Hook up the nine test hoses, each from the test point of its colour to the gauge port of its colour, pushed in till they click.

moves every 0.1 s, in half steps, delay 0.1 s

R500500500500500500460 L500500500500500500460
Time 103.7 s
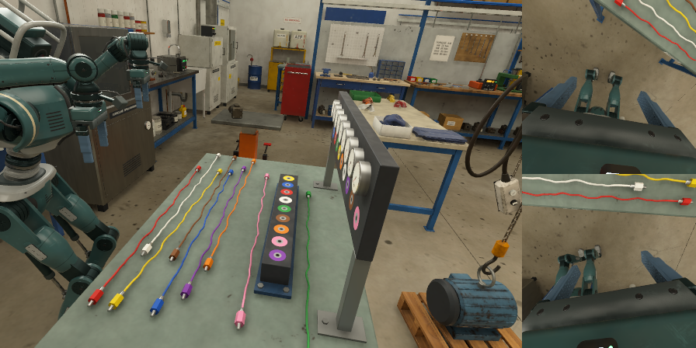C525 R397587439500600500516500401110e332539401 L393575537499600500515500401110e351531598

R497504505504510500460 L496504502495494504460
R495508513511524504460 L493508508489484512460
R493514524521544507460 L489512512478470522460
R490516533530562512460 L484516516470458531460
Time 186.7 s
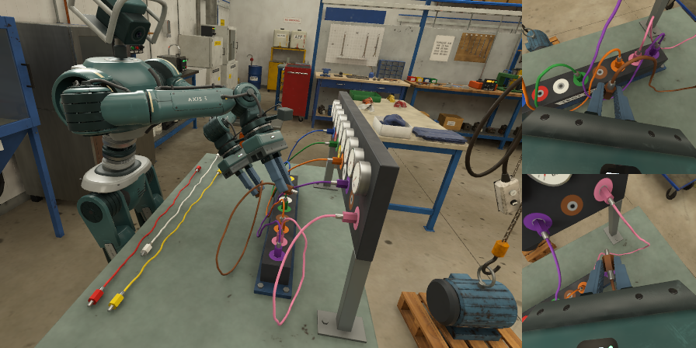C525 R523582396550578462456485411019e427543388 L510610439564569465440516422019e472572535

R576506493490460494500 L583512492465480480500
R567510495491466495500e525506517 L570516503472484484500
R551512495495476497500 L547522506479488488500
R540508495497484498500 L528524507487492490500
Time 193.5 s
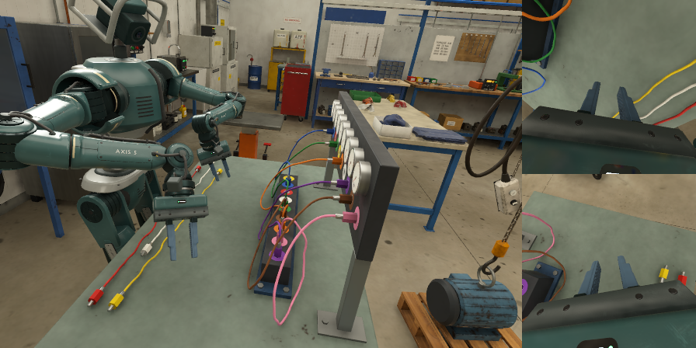C525 R466617373516577438406492466032e393557376 L475629502529595512407531481032e479574566

R400550482500540496500 L471514619537528524500e502456557
R399548484499540495500 L471514619537528524500e499464555
R399548488499540495500 L472514618537528524500e497458545
R412544489499536495500 L477514604534524522500e497462537
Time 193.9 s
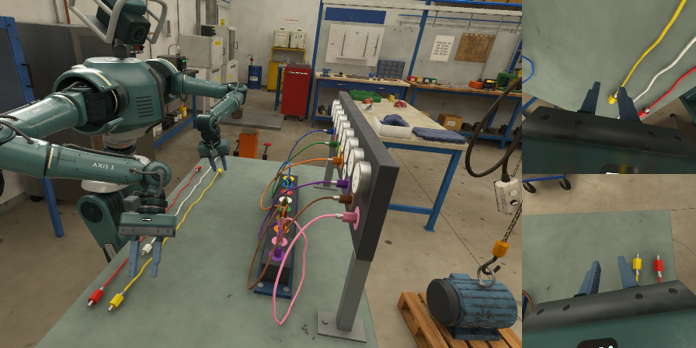C525 R445627369501576435400496495032e382558376 L468632527518593533402516508032e479565578

R432538491499530495500 L484516585527520518500
R455536495500522496500 L492520558521516512500
R478532499501516498500 L499520534516510509500
R492520498 L501514514509504505500
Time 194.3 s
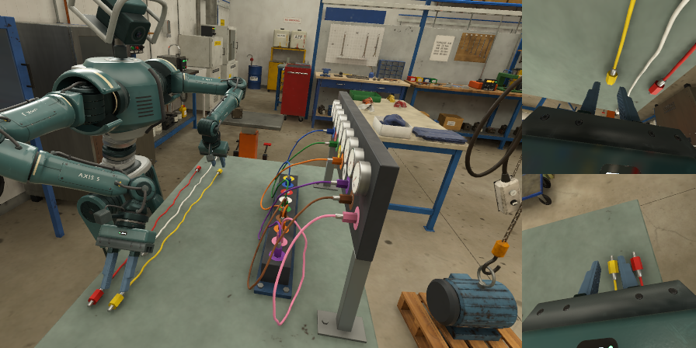C525 R432635368491576436401500515032e376559376 L466636543514587547403503523032e478561584

R498508499500504500500 L500506504503502502500
hold
L500500500
hold
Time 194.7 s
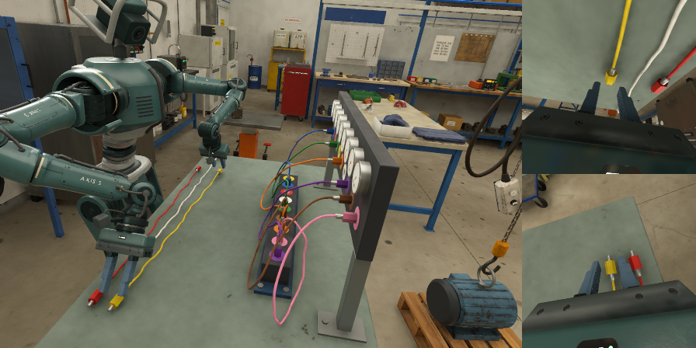C525 R431637368489576436402500518032e378559376 L466637544513586549403500525032e478562584

hold
hold
R503498499
hold
R502500501
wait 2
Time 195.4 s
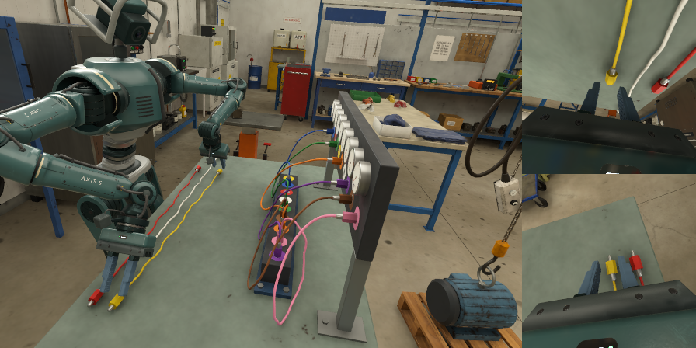C525 R432636368489576436402500518032e378559376 L466637544513586549403500524032e478562584

R501514503 L498516499500494500500
R503528506497500501500 L499530497502490501500
R502532504 L499534497
R501528503 L500528500
